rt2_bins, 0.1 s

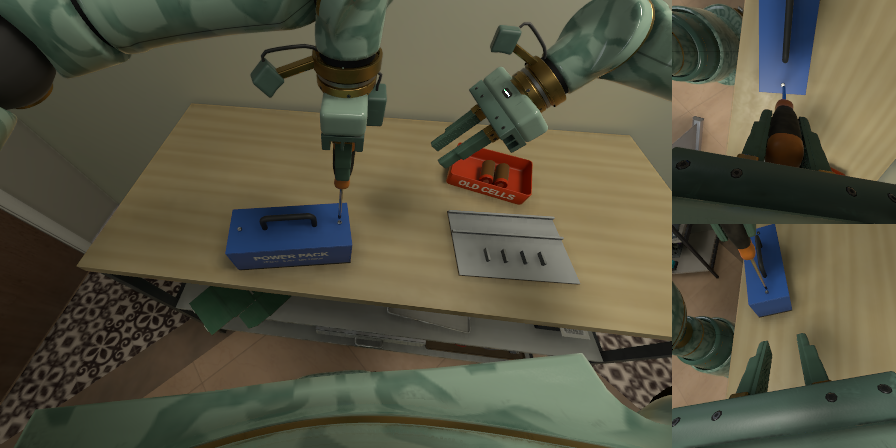R 455 -212 228, 0 66 -76, 100 0 0, 30. L 423 -43 247, 1 0 -100, 99 -17 1, 29. Base. Camera 143 -6 522, 54 -5 -84, -9 -100 0

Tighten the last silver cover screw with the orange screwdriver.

0 128 128 128 128 128 128 184 128 128 123 128 128 132 255 128 128 128
